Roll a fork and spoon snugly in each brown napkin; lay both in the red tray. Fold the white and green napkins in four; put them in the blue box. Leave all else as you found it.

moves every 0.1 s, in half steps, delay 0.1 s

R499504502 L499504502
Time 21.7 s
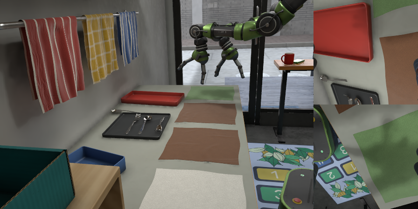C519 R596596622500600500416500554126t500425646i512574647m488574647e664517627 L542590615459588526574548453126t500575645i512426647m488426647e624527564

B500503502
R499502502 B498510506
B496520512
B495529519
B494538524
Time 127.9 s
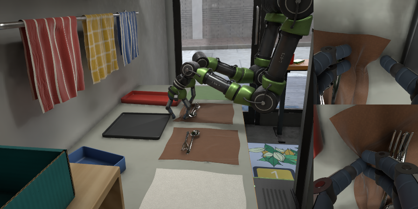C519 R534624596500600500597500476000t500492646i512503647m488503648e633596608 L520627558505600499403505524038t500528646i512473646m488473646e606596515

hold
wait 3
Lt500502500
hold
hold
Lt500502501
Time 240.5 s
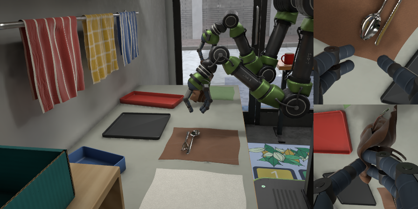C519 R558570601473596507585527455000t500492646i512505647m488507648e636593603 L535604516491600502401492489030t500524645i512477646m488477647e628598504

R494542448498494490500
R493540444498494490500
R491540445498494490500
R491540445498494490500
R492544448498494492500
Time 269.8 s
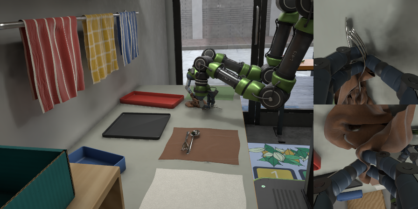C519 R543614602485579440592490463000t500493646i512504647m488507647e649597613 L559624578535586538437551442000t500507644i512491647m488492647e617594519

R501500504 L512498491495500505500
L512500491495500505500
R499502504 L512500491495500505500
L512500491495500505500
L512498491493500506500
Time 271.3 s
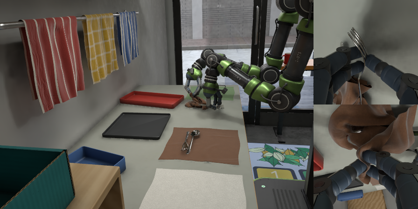C519 R542614603485579440592490463000t500493646i512504647m488507647e648596613 L566623571524593528432537437000t500507644i512491647m488492647e625596515

R501502504 L512500491
L514500490495500505500
R501502504 L512500491495500505500
R501500504 L512500491495500505500
R499500504 L512500491493500506500
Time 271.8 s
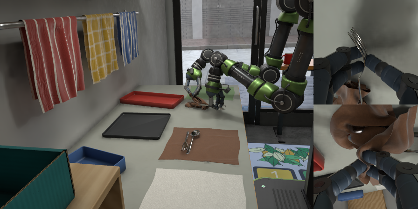C519 R542615603485579440592490463000t500493646i512504647m488507647e648596613 L568622568520595525430532436000t500507644i512491647m488492647e627597513

L514500490493500506500
R501502504 L514498490495500505500
R501502504 L512498491495500505500
L512498491495500505500
R499502504 L512500491495500505500
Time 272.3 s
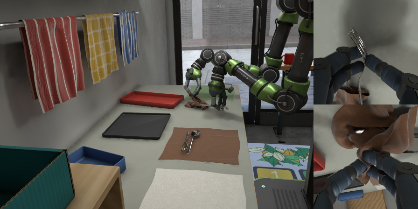C519 R542615604485579440592490463000t500493646i512504647m488507647e647596614 L570622566516596522429527435000t500507644i512491647m488492647e630597511

L514500490495500505500
L514500490495500505500
R501500506 L514500490493500506500
R499500506 L514500490493500506500
L514500489493500506500
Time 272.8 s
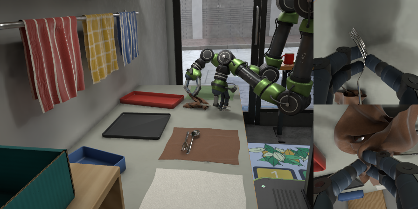C519 R542615604485579440592489463000t500493646i512504647m488507647e647596614 L572621564512598518428521434000t500507644i512491647m488492647e632598509

L514500489495500505500
L512500491495500505500
R501502504t500522488 L509500496
hold
hold
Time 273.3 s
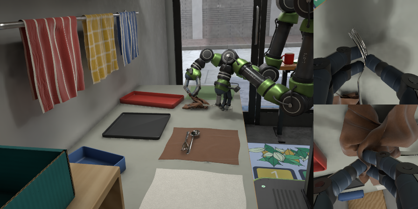C519 R541615604485579440592489463000t500493646i512505647m488507647e647596614 L574621561508599515427516434000t500507644i512491647m488492647e634598507

R501500504
hold
hold
hold
hold
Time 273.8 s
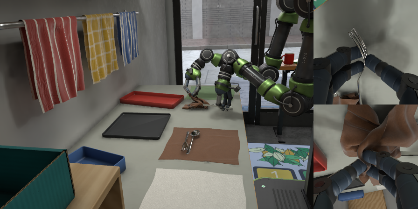C519 R541615604485579440592489463000t500493646i512505647m488507647e646596614 L574621561508599515427516434000t500507644i512491647m488492647e634598507

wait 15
R501500504 L501500496498502500500
R499500506 L502500489497504503500
L501500485497508505500
R497502507 L503500485495508505500
R497502507 L501500485495508505500
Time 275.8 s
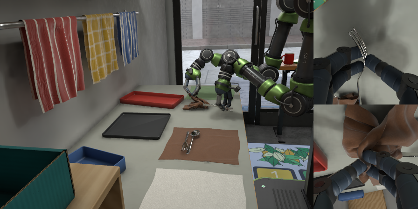C519 R541615605485579440592489463000t500493646i512505647m488507647e646596614 L574621560507599514426515435000t500507644i512491647m488492647e635598506

R498500509 L501500485495508505500
R498500509 L500500484495510505500
R498500511 L502500483497510505500
R496500511 L502500483497510503500
L504500481495508503500
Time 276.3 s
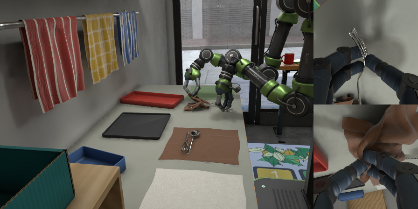C519 R541615605485578440592489464000t500494645i512505647m488508648e646596614 L573620557504599511420510440000t500507644i512491647m488492647e637598504

R496500511 L502500483495508505500
L502500483495508505500
R498500509 L501500485495508505500
R498500509 L500500484495510505500
R498500509 L501500485497510505500
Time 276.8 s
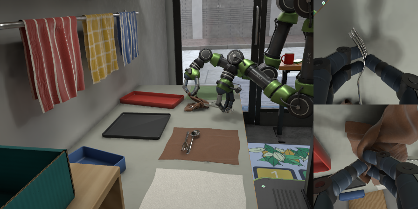C519 R540615606485578440592489463000t500494645i512505647m488507647e645596615 L573620553501600508417505445000t500507644i512491647m488492647e639598502

R498502509 L501500485497508505500
L502500489497506503500
hold
hold
hold
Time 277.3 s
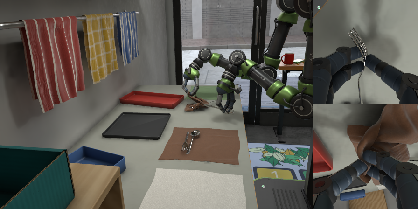C519 R539615607485578440592489463000t500494645i512505648m488507647e644596615 L573620551499600506414502449000t500507644i512491647m488492647e641598499

hold
hold
hold
hold
L505502497
L507502494500502500500
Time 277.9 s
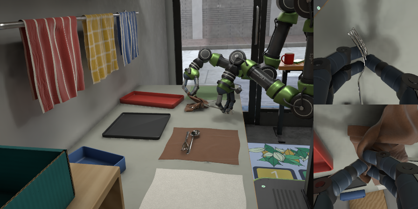C519 R539615607485578440592489463000t500494645i512505648m488507647e644596615 L573620551499600505414502449000t500507644i512491647m488492647e641598499

L506500492
L506500492
L508500492500502500500
L508502492
L508502492
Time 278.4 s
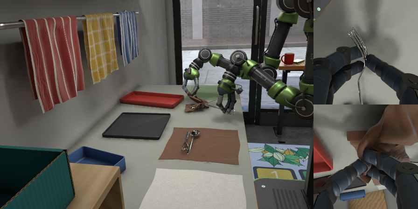C519 R539615607485578440592489463000t500494645i512505648m488507647e644596615 L574620549499600506413502450000t500507644i512491647m488492647e642598498

L508502492498502500500
L510502489
L510502489
L508502492500502500500
L508502492
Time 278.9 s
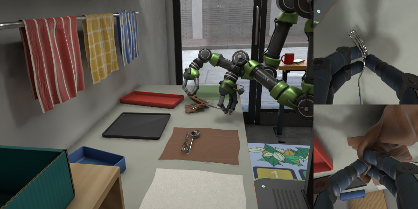C519 R539615607485578440592489463000t500494645i512505648m488507647e644596615 L575620547499600505413502451000t500507644i512491647m488492647e644598496

L508502492500504498500
L510502491
L508502492
hold
hold
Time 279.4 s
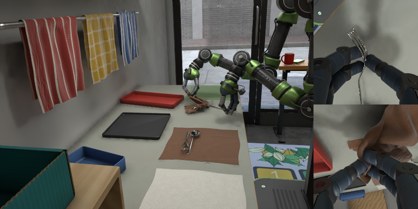C519 R539615607485578440592489463000t500494645i512505648m488507647e644596615 L576620546499600506412502452000t500506644i512491647m488492647e645598495

hold
hold
hold
hold
L486486493498502500500
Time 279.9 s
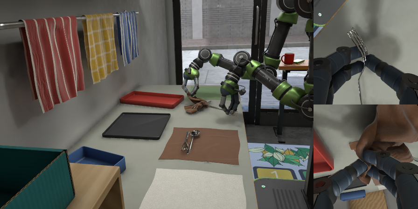C519 R539615607485579440592490463000t500494645i512505648m488507647e644596615 L576620545500600505412502453000t500506644i512491647m488492647e645598494

L471472482496504501500
L459462475494506501500
L454458472494508499500
L454458472494508499500
L452458472494508499500
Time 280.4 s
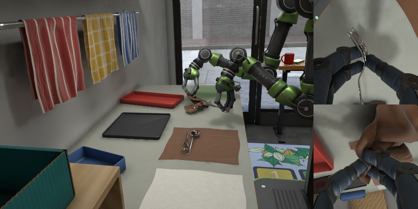C519 R539615607485579440592490463000t500494645i512505648m488507647e644596615 L569613541500600503410501456000t500506644i512491647m488492647e643598498

L441470475496510499500
L427482476497510497500
L415492479499510496500
L411496480501510496500
L411496480501510496500
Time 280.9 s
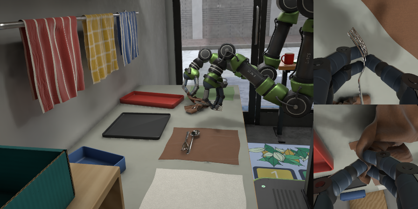C519 R539615607485579440592490463000t500494645i512505648m488507647e644596615 L555609535503600501408503462000t500506644i512491647m488492647e634598505

L411496480503510495500t500478487i500522488
L409496480503510497500
L409498478503508497500
L409498478501508498500
L411498480501510496500
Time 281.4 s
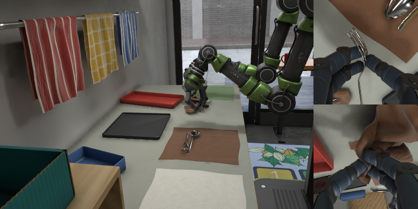C519 R539615607485579440592490463000t500494645i512505647m488507647e644596615 L535608531507600502405507469000t500507644i512491647m488492647e619596510

L412502486502510489500
L416508493502512483500
L419512497501512479500
L419514498501512479500
L419514498503512479500
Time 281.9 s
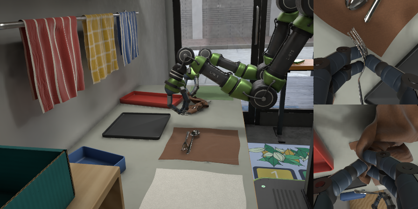C519 R539615607485579440592490463000t500494645i512505648m488507647e644596615 L519609528516599502404516476000t500507644i512491647m488492647e602590513

L419514498503512477500
L419514498503514477500
L418514499503512477500
L418514499501512479500
L422514500502512481500
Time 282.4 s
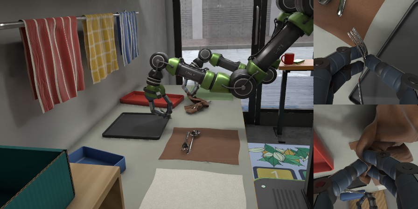C519 R539615607485579440592490463000t500494645i512505648m488507647e644596615 L500613528535594501408535485000t500507644i512491647m488492647e582578515

L442520499501508487500
L463526501
L478532503
L484534504
L485534506
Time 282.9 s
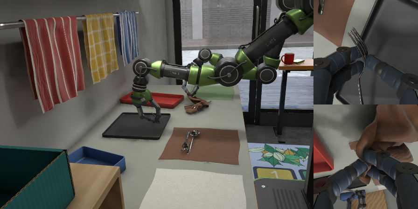C519 R539615607485579440592490463000t500494645i512505648m488507647e645596615 L490618528543590500410543490000t500507644i512491647m488492647e568565516

L486534503
L490528502
L497520503
L500514502
L504512501
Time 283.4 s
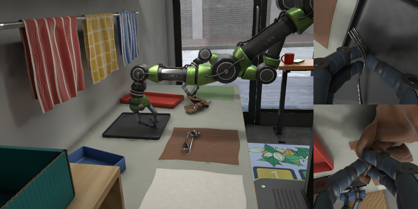C519 R539615607485579440592490463000t500494645i512505648m488507647e645596615 L487623528542591500410542490000t500506644i512491647m488492647e565561516

L504512501
L502512501
L502510501
hold
hold
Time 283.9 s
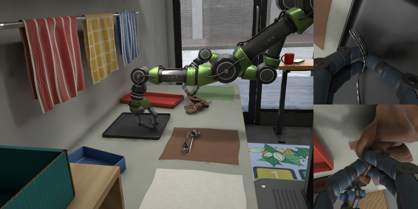C519 R539615607485579440592490463000t500494645i512505647m488507647e645596615 L487626528542591501410542490000t500506644i512491647m488492647e565561516

hold
hold
hold
hold
L506500501
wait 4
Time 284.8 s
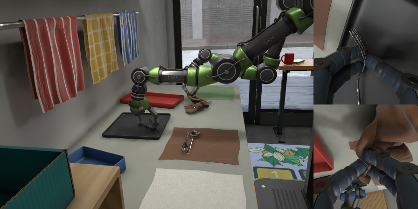C519 R539615607485579440592490463000t500494645i512505648m488507647e644596615 L487626528542591501410542490000t500507644i512491647m488492647e566562516

L502498501t500488494i500511495m500511495
Lt500500499i500501500m500501500
L502496501t500502500i500499500m500499500
Lt500500499
L502496501t500501500i500498500m500499500
L502496501t500499500i500500499
L502496500t500509500i500491499m500491499
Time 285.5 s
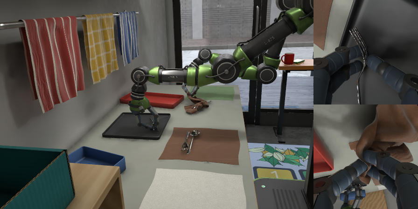C519 R539615607485579440592490463000t500494645i512505648m488507647e644596615 L487625528542591500410542490003t500509644i512488647m488489647e566561516

L502496500t500507500i500496499m500494499
L502496500t500513501i500491500m500489500
L502496501t500505501i500497500m500496500
L502496501t500508501i500493500m500493500
L502496501m500496500
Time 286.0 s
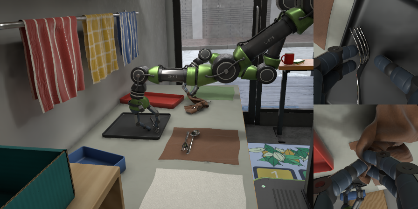C519 R539615607485579440592490463000t500494645i512505648m488507647e645596615 L487625528542591500410542490022t500520645i512481647m488480647e565561516

L502496501t500507500i500493500m500493500
Li500496500m500497500
L502496501t500508500i500494500m500494500
Lt500507500i500496500m500496500
L502496501t500510500i500494500m500494500
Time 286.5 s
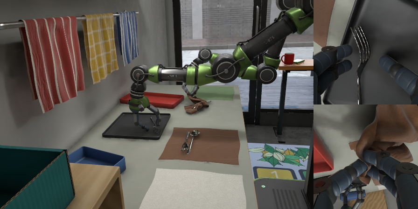C519 R539615607485579440592490463000t500494645i512505647m488507647e645596615 L487624528542591500410542490037t500528645i512473646m488473647e565561516

L504496501t500509500
L504486501501500504500t500508500m500497500
L506476501502500508500
L508468500501500512500t500501500
L508464500502500516500t500496500
